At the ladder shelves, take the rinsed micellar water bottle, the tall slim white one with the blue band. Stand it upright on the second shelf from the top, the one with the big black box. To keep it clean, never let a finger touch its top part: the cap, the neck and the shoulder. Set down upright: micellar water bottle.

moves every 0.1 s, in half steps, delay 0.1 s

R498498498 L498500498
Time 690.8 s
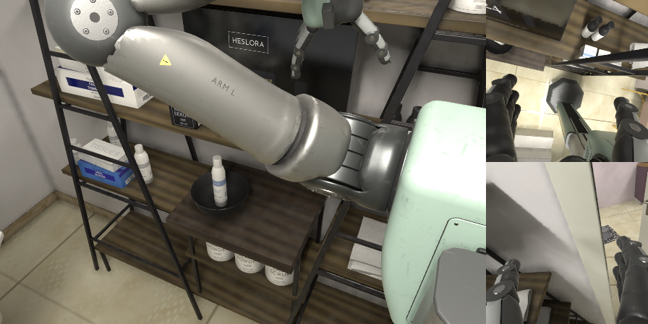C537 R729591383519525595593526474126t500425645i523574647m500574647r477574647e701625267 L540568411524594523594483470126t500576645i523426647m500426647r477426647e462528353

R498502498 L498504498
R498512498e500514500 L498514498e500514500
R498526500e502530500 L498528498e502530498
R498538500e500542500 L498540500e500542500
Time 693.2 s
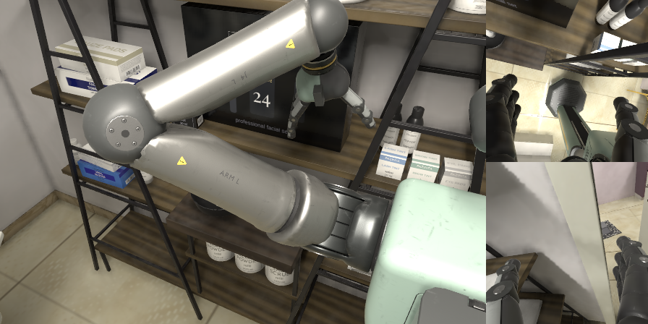C537 R729624383519525595593527474126t500425645i523574647m500574647r477574647e700658267 L539601411525594522594481472126t500575645i523427647m500427647r477427647e461561353

L451520536488476481500t500497501i500502500m500502500r500502500e475538492
L445522536488474481500t500501499i500500499m500500499r500500499e479536484
L447522536488474479500t500500499i500499500m500499500r500499500e486530477
L451522536486474479500t500495501i500503501m500503501r500503501e485530483
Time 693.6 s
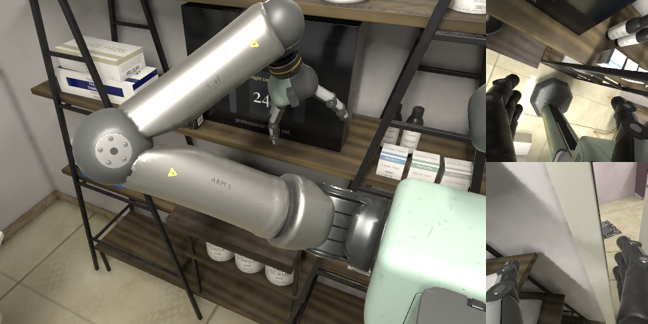C537 R729624383519525595593526474126t500425645i523574647m500574647r477574647e700658267 L529605419536591519593465491126t500572646i523429647m500429647r477429647e456569352

L450520534487472481500t500499500i500503500m500503500r500503500e483532493
L449522536487472481500t500498500i500501500m500501500r500501500e487528491
L449522536486472479500t500493502i500503501m500503501r500503501e489528489
L450520534488472479500t500500499i500501499m500501499r500501499e488530495
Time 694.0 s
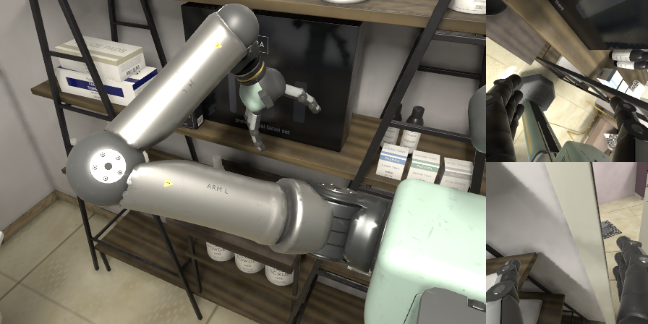C537 R729624383519525595593527474126t500425645i523574647m500574647r477574647e700658267 L518610427547587518586451515122t500570646i523431647m500431647r477431647e453576349

L450522534487472481500t500501500i500501500m500501500r500501500e486530499
L450522532487474481500t500494502i500503501m500503501r500503501
L452522534487474481500t500500499i500501500m500501500r500501500
L452522534486472479500t500497499i500504500m500504500r500504500
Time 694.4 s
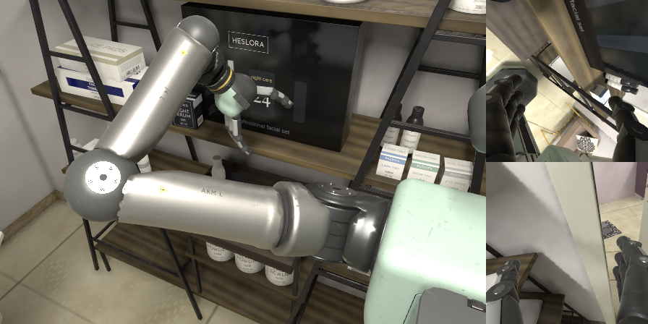C537 R729624383519525595593527474126t500425645i523574647m500574647r477574647e701658267 L508615434556580520571440537116t500567647i523433647m500433647r477433647e450582349

L452524532486472479500i500502499m500502499r500502499
L450526532487474481500t500497500i500501500m500501500r500501500
L450526532487474481500t500502499i500499499m500499499r500499499
L452526532488472481500t500499500i500502500m500502500r500502500
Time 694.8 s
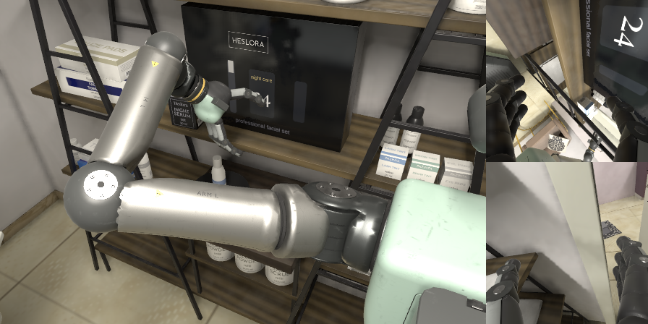C537 R729624383519525595593526474126t500425645i523574647m500574647r477574647e701658267 L497620442564573524552435556112t500565646i523436647m500436647r477436647e448588349

L452526532486472479500t500498500i500501500m500501500r500501500
L452528530486474479500t500490502i500505501m500505501r500505501
L450530530486474479500t500499500i500502500m500502500r500502500
L450532530487472481500t500498499i500504499m500504499r500504499
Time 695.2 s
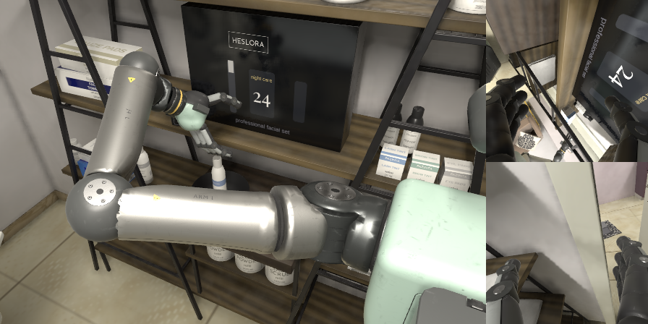C537 R729624383519525595593526474126t500425645i523574647m500574647r477574647e701658267 L486626449570564531528435571106t500561646i523438647m500438647r477438647e447594350

L452534530487472481500i500503499m500503499r500503499
L452534528486474479500t500499499i500504500m500504500r500504500
L452536526484474479500t500498499i500504500m500504500r500504500
L454538526484472479500t500497500i500505500m500505500r500505500
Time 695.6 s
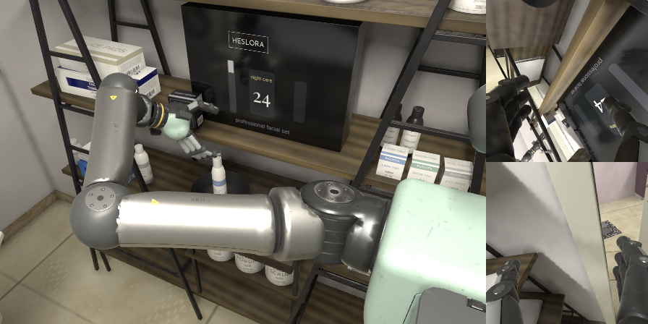C537 R729624383519525595593526474126t500425645i523574647m500574647r477574647e701658267 L476634456573556539502441581101t500561645i523442647m500442647r477442647e445600352

L458542523486472479500t500496500i500505500m500505500r500505500
L461546521487472481500t500496500i500505500m500505500r500505500
L465552521487474481500t500496500i500504500m500504500r500504500
L469558520486472479500t500496500e498556500
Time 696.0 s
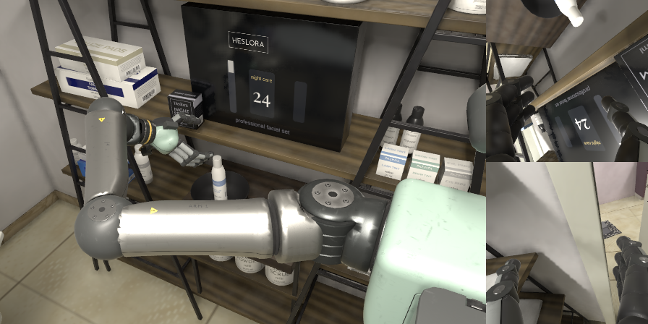C537 R729623383519525595593526474126t500425645i523574647m500574647r477574647e701658267 L466644462572550549476452585092t500557645i523448647m500448647r477448647e444608353

L473562518487472481500t500496500e502560496
L475568518487472481500t500499500
L481576515487472481500t500496500i500503500m500503500r500503500
L487580515487472481500t500498500i500501500m500501500r500501500
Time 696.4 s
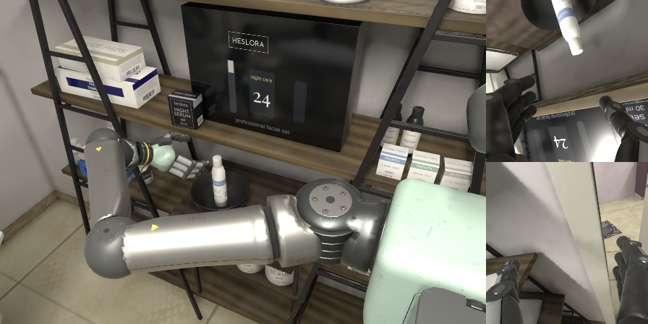C537 R729624383519525595593526474126t500425645i523574647m500574647r477574647e700658267 L460658467568544558452467581087t500554645i523450646m500450646r477450646e445620353

L489586515487470481500i500499500m500499500r500499500
L493590515487470481500t500499500i500499500m500499500r500499500
L499594512487470483500e519572488
L501596512489470483500e521574490
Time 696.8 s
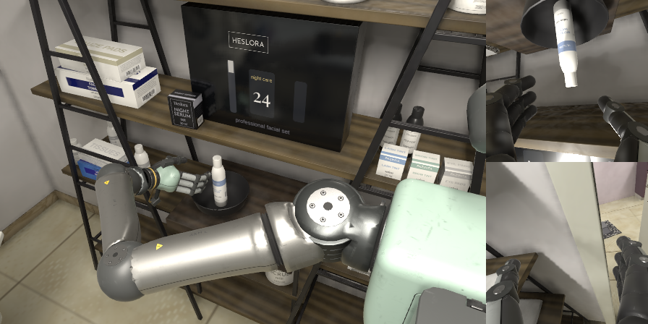C537 R729623383519525595593526474126t500425645i523574647m500574647r477574647e701658267 L458678470560541568431484571085t500553645i523450646m500450646r477450646e447633351

L503594512489472483500e523566492
L503584510489476485500e524558496
L502558506493482490500
L502534502496490494500
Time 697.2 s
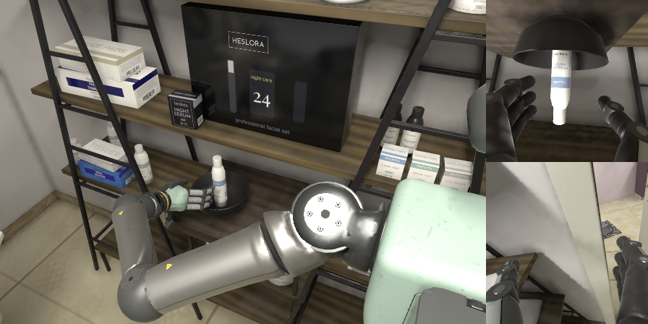C537 R729624383519525595593526474126t500425645i523574647m500574647r477574647e701658267 L458697474551540576418498557085t500552645i523450646m500450646r477450646e452648350

L502514500
L500502500
hold
hold
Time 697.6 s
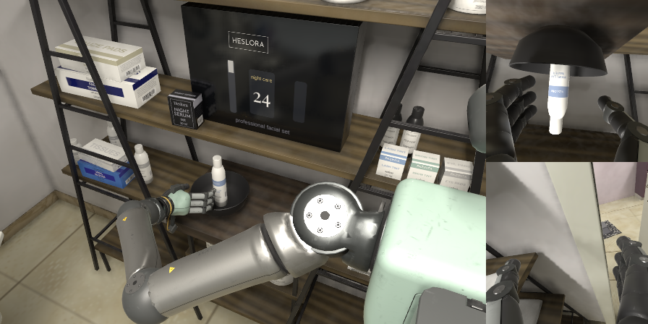C537 R729624383519525595593526474126t500425645i523574647m500574647r477574647e701658267 L458701474550540577416500554085t500552645i523450646m500450646r477450646e453651350

hold
hold
L500496496
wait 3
L513498507500498500500t500498500i500501500m500501500r500501500
L527500514i500502500m500502500r500502500
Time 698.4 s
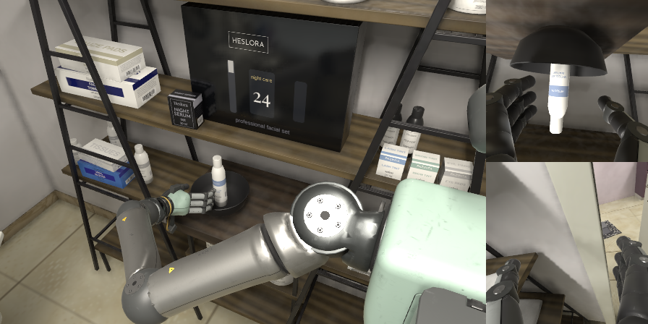C537 R729624383519525595593526474126t500425645i523574647m500574647r477574647e701658267 L458700474550540577416500554085t500552645i523450646m500450646r477450646e453651350

L538506523t500497500i500501500m500501500r500501500
L542510531t500492500i500504500m500504500r500504500
L541514539t500498500i500503500m500503500r500503500
L533520542t500497500i500505500m500505500r500505500
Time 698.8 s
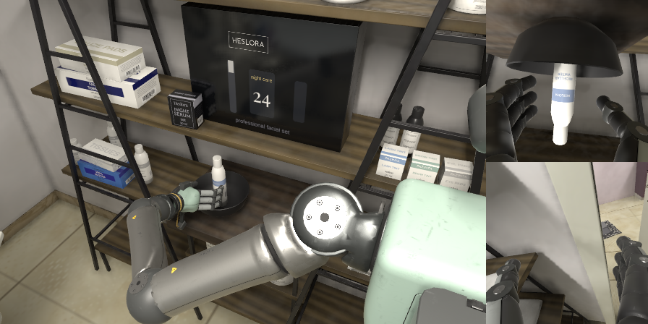C537 R729624383519525595593526474126t500425645i523574647m500574647r477574647e701658267 L466702479549540577415500553080t500549645i523451646m500451646r477451646e455654353

L525518536t500498500i500505500m500505500r500505500
L520514529i500505500m500505500r500505500
L516510521i500505500m500505500r500505500e508514521
L513508517t500497500i500504500m500504500r500504500
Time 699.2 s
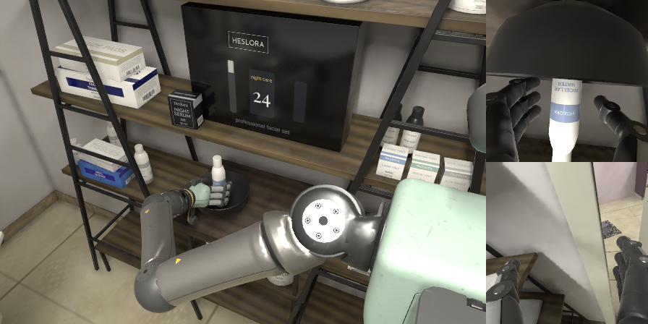C537 R729624383519525595593526474126t500425645i523574647m500574647r477574647e701658267 L472706487549540577416500553072t500546645i523457646m500457646r477457646e456656360

Lt500496500
L502498502t500495500
Li500502500m500502500r500502500
Lt500499500
